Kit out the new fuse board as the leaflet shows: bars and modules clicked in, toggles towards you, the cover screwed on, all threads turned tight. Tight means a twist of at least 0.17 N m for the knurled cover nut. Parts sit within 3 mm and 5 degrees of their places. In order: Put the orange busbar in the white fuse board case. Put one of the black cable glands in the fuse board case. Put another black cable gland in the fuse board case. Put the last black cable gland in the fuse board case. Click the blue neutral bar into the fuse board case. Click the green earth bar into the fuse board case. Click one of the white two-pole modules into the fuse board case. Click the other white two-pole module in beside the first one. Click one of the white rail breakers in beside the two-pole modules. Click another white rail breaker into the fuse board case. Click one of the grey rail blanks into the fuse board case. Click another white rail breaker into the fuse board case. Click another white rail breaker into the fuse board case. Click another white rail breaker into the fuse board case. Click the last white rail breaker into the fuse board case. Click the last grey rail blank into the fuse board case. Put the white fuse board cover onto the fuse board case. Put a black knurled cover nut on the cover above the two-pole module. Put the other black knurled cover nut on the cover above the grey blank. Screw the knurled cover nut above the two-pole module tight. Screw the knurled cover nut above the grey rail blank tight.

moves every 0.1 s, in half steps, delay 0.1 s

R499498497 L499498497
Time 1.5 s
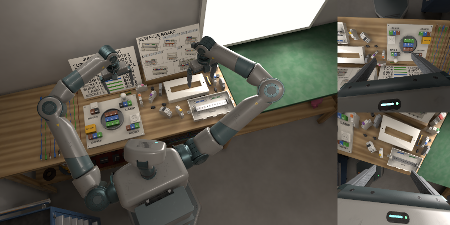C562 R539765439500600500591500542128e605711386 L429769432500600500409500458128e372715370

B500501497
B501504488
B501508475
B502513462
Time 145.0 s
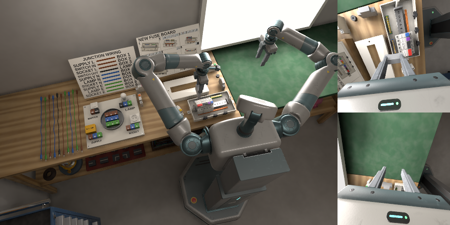C562 R639794496501600500525500403056e708748450 L549811454499600500518500402044e473721432

L622512452499488497500e616482545
L592528463498490499500
L555562478
L527592488
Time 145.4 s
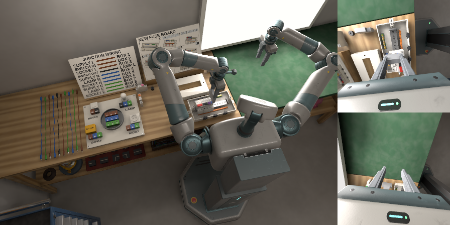C562 R640794495500600500525500403056e708748450 L568813447499600500524500403044e489719438

L509598495
L502584496
L499552497
hold
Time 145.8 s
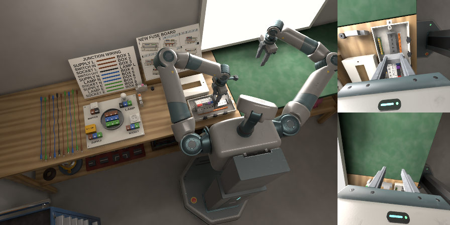C562 R639794496501600500525500403056e708748450 L570828447500600499525499403044e493727443

hold
L497502497
hold
hold
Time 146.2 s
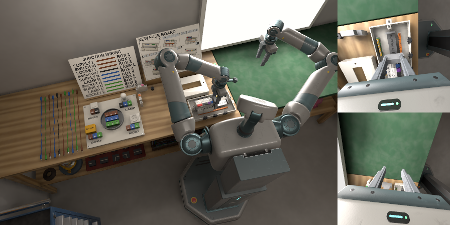C562 R639794495500600500525500403056e708748450 L570830447500600499525499403044e493728443

L499498497
hold
hold
L497496497
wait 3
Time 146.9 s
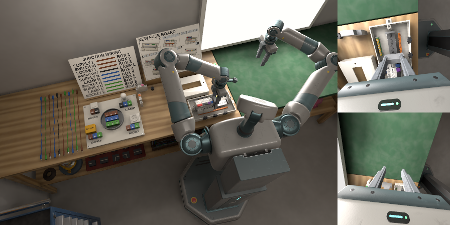C562 R639794496500600500525500403056e708748450 L570830446500600499525499403044e492727443

hold
L493504497503500499500
L489508495
L489510495
L493510497
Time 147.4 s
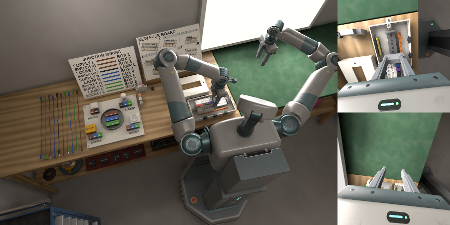C562 R639794496500600500525500403056e708748450 L569831446500600500525500403044e491728443

L496512498
L497516497
L497520497
L497526497e503516508
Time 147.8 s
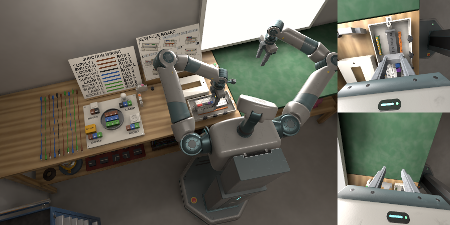C562 R639794495500600500525500403056e708748450 L568832446500600500526500403044e491729444

L497534497e507520509
L497538497
L497534497
L497532497
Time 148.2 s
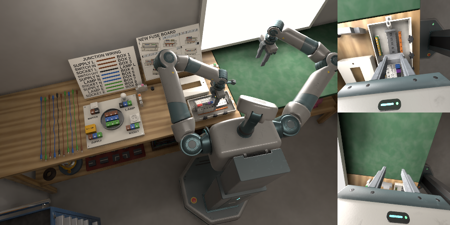C562 R639793495500600500525500403056e708748450 L568833446500600500526500403044e492729444

L497516497
L497500497
L497496497
hold
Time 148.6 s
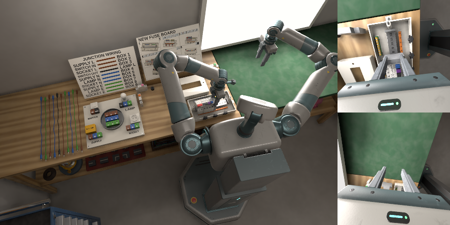C562 R639794496500600500525500403056e707748450 L568833446500600500526500403044e492729444

hold
hold
L497496497500500500500
hold
L499496497500500500513
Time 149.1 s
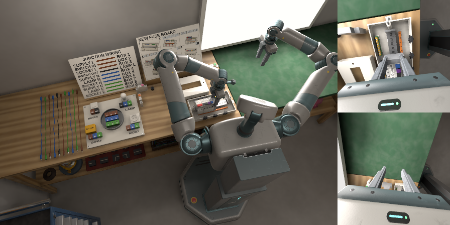C562 R639794496500600500525500403056e708748450 L568833446500600500526500403044e491729444

hold
L499498497
hold
L499498497
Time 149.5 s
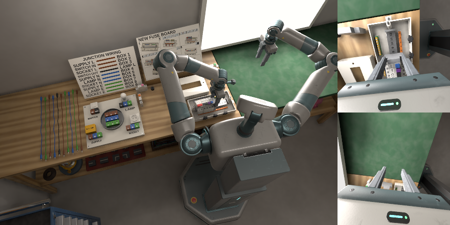C562 R639794495500600500525500403056e708748450 L568833446500600500526500403057e491729444

L499484497
L494466498
L477450492500498500500
L453442487500494500500
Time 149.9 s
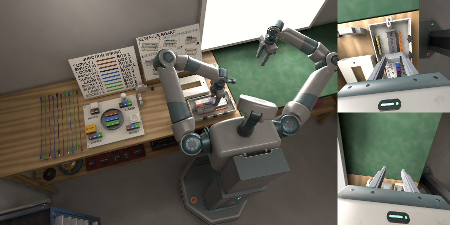C562 R639794496500600500525500403056e708748450 L568829446500600500526500403057e490727442

L417454480500488500500e416468452
L385470473500484500500e389480440
L362488468500482500500e370492428
L350496465500480500500e359504417
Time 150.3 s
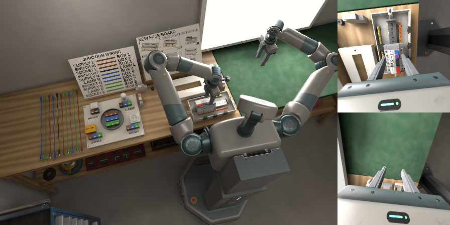C562 R639794495500600500525500403056e708748450 L553824443501600501532500405057e475723434

L346498463500480500500e356508404
L346500463499478502500
L348502464499480502500
L356510465499480502500
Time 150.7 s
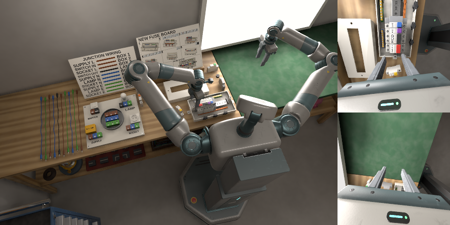C562 R639794495500600500525500403056e708748450 L529824438501600501543500410057e452725418

L381522469499484502500e400538408
L412532478499488502500
L448528484
hold
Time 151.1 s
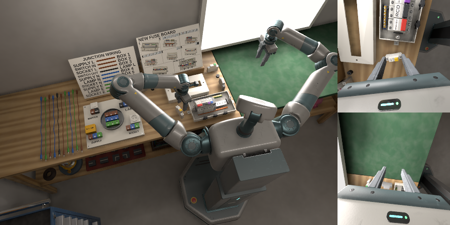C562 R639793495500600500525500403056e708748450 L513828434501600500549500413057e439730405

L491506496
hold
hold
hold
L501516498
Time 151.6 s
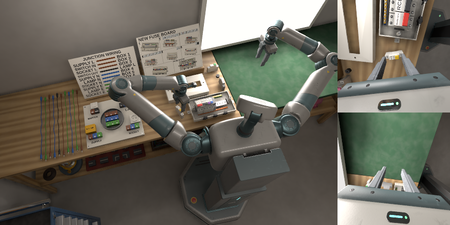C562 R639794495501600500525500403056e708748450 L512829434500600500550500413057e438731405

L501532498
L502548496
L500552496
L500538496
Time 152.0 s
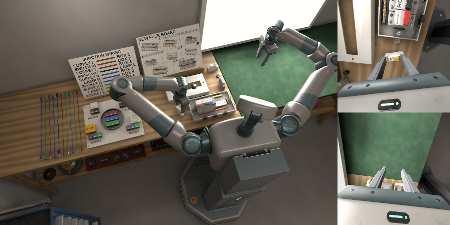C562 R639794496500600500525500403056e708748450 L512835434500600500550500413057e438735407

L500522496
hold
hold
hold
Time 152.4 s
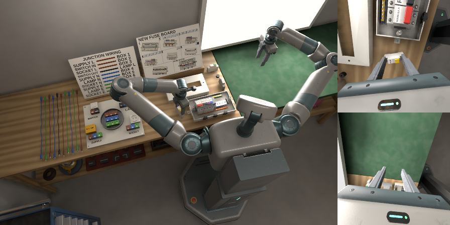C562 R639794495500600500525500403056e708748450 L512837433500600500550500413057e438737408

hold
L501498498501500498460
L501498498501500498460
L501498498500500500460
L501498498500500500490
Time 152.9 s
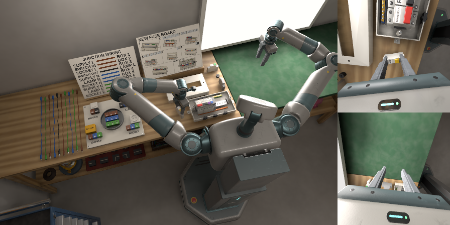C562 R639794495501600500525500403056e708748450 L512837434500600500550500413044e438737408

L501490498500500500490e504488500
L503472499500500500490
L516440503502502501500
L544400510502504501500
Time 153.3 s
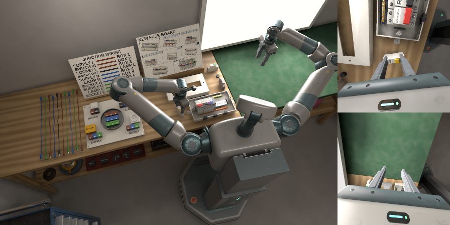C562 R639794496501600500525500403056e708748450 L513834434500600500550500413044e438734407

L580376516500510500500e564410527
L615370525500514500500e597400552
L642390530500518500500e623410574
L656424531500520500500e640434590
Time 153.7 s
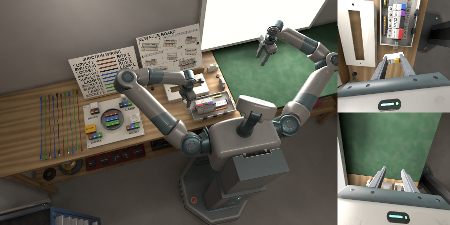C562 R639794495501600500525500403056e708748450 L527816437500600501544501410044e451720414

L662458534500520500500e646460596
L662482534501520498500e649478595
L660494533501520498500e649492589
L658498532501520498500e647500579
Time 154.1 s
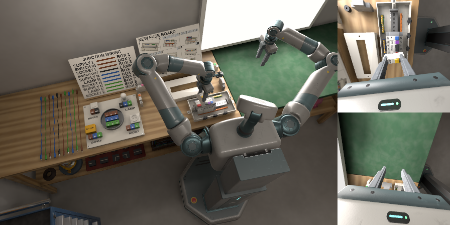C562 R639794496501600500525500403056e708748450 L552811443499600500534501406044e474714428

L641506527501518498500e631510566
L611518521501514498500e601520554
L573546513501510498500e572532546
L538582507e547550544
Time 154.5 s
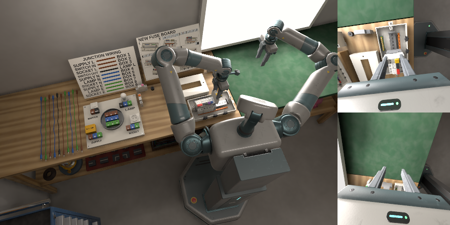C562 R640794496500600500525500403056e708748450 L572813447499600500526500403044e493716438

L514598502e531558539
L503592499e519556532
L501566498e512540523
L499538497
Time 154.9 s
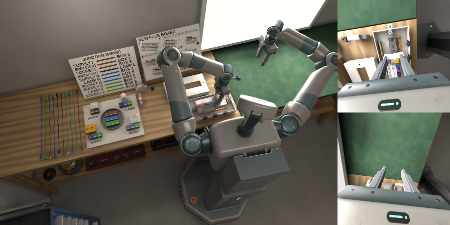C562 R639794496500600500525500403056e708748450 L574827448500600500525500403044e497723443

hold
hold
hold
hold
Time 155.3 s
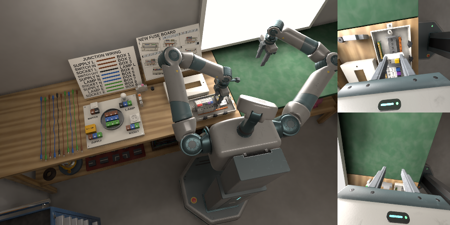C562 R639794496500600500525500403056e708748450 L574830448500600500525500403044e498725444

L493500497
L489504495
L489508495
L493508497
L497510497
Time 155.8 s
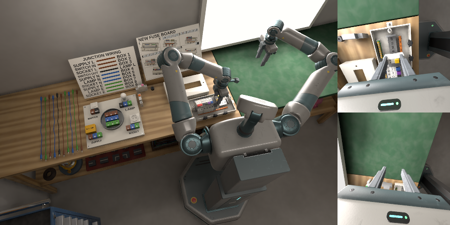C562 R639794495500600500525500403056e708748450 L572831447500600500525500403044e497725444

L499512497
L499520497
L499526497
L499532497
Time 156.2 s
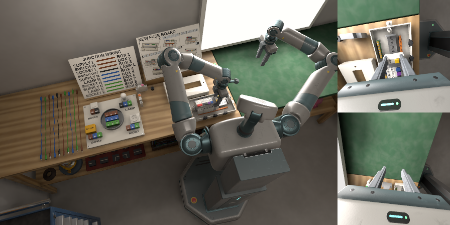C562 R639794495500600500525500403056e708748450 L572833447500600501525501403044e497726444

L499536497
hold
L499530497
L499514497
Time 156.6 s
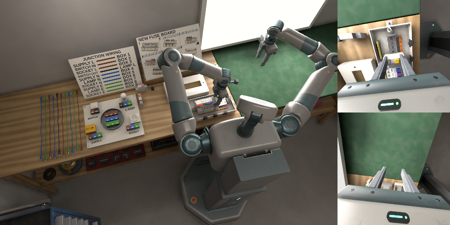C562 R639794495500600500525500403056e708748450 L572833447500600500525500403044e497727445

L499498497
L499494497
hold
hold
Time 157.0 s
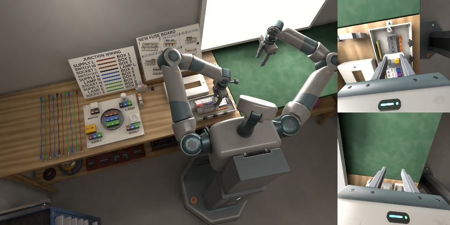C562 R639794496500600500525500403056e708748450 L572833447500600500525500403044e497727444

hold
hold
hold
L499496497500500500512
hold
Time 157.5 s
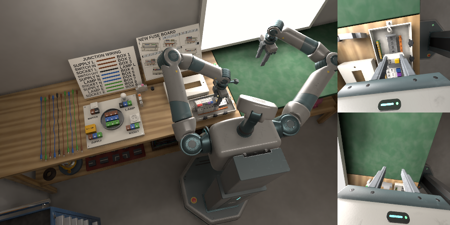C562 R639794496500600500525500403056e708748450 L572833447500600500525500403055e497727444

L499498497
L499498497
L499482497
L494462498501498498500e493476486
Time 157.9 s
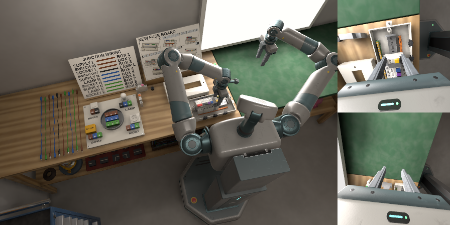C562 R639794496500600500525500403056e708748450 L572832447500600500525500403056e497727444

L477446499501486498500
L452444501500468500500
L411458506500440500500
L373476507500414500500
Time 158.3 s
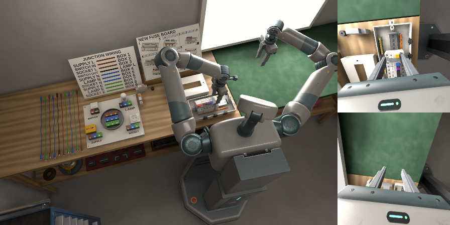C562 R639794495500600500525500403056e708748450 L567825448500600500538500407056e490721440

L344490510500394500500e371478430
L331496509500384500500e367482420
L327498509500380500500e368488412
L327498509499378502500e372494407
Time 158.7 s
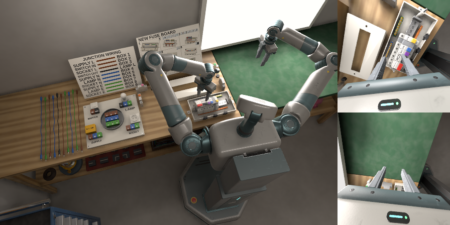C562 R639794496500600500525500403056e708748450 L542824450500600500583500444056e470717428

L324498510499378502500e371514404
L324498510499378502500e366540402
L324498510499378502500e363566399
L324500510499378502500e370582397
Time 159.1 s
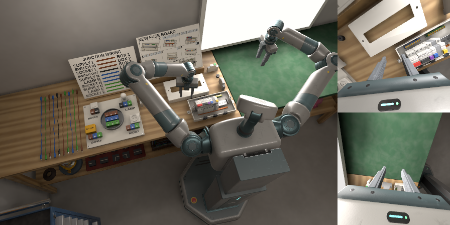C562 R639794495500600500525500403056e708748450 L515823452500600500600500506056e448721412

L322500510499376502500e386582395
L324500510501376503500e400580397
L324500510501378503500e418574402
L324500510500378504500
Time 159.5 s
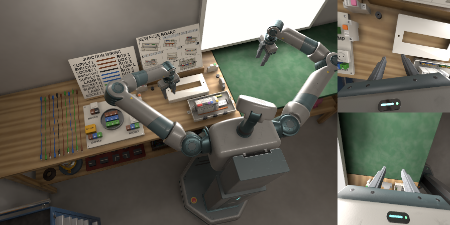C562 R639794495500600500525500403056e708748450 L488824454501600500575500567056e431734395

L324498510499378502500
L324498510499378502500e456552425
L328500512499380502500e464550437
L337506509499388502500e473540450
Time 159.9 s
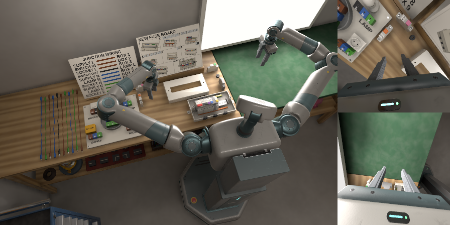C562 R639794495500600500525500403056e708748450 L461824456501600499518500598056e422742381

L371520508500410504500e483532469
L407530504500436504500e491522485
L446528503500462504500
hold
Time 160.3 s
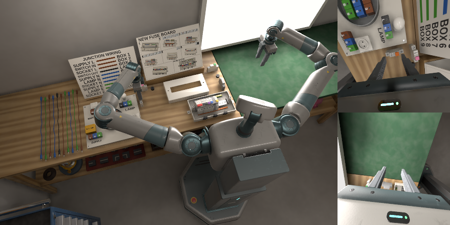C562 R639794495501600500525500403056e708748450 L444828457500600499477501597056e420747377

hold
hold
hold
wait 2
L503498499
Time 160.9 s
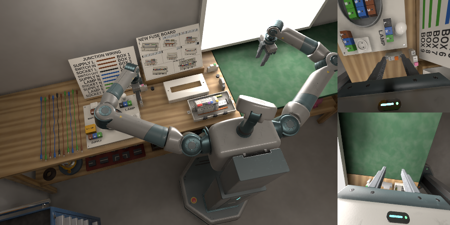C562 R639794495501600500525500403056e708748450 L443829457499600499474501597056e420747377

L504498500
hold
hold
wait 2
L503514499501500498500
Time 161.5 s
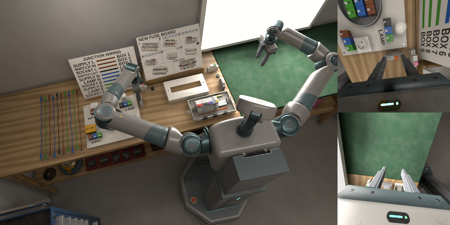C562 R639794495501600500525500403056e708748450 L443829457499600499474501597056e420747377

L503532497
L503548497
L503552497
L503538497503500499500
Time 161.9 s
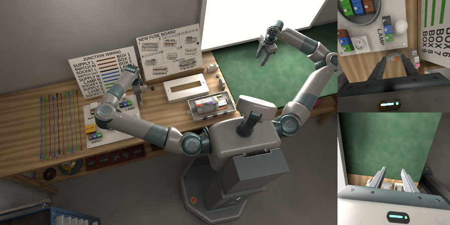C562 R639794495501600500525500403056e708748450 L443835457500600499474501597056e420749378

hold
hold
L501500498
hold
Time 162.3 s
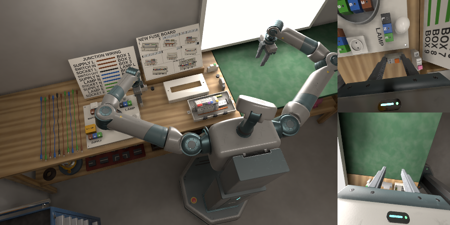C562 R639794495501600500525500403056e708748450 L444837457501600500474500597056e420751377

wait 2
L501498498500500500460
L501498498500500500460
L501498498500500500460
L501498498500500500490
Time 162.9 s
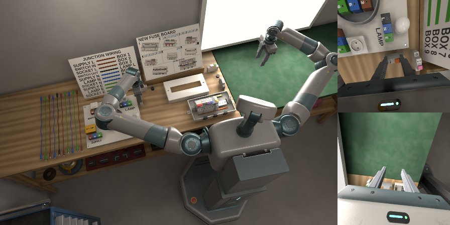C562 R639794495501600500525500403056e708748450 L444838457501600500474500597044e420751377

L501494498500500500490
L503480497500502500490
L508460497500504500500
L530422495500520500500
L559388494500538500500
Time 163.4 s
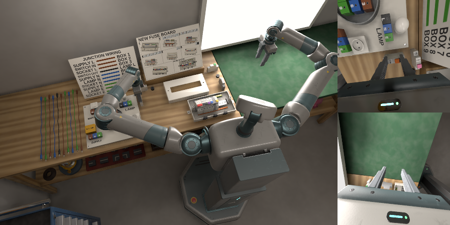C562 R639794495501600500525500403056e708748450 L445833457501600500477500597044e420749376

L596372493499564502500
L628374491499584502500
L648404489499598502500
L659438489498606499500e535456567
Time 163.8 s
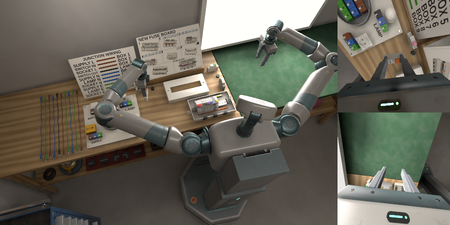C562 R639794495501600500525500403056e708748450 L461814456500600500515500599044e422742380

L661468488498608499500e540460575
L662486486499608497500e547466585
L662496486499608497500e552470592
L664498487499610497500e562474600
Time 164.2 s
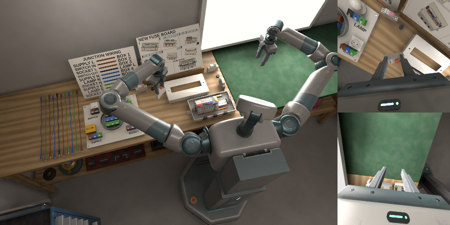C562 R639794496501600500525500403056e708748450 L486811455499600500567501574044e429736392

L664500487499610497500e570478606
L664500487499610497500e577478606
L662500486499608497500
L662498486501608498500
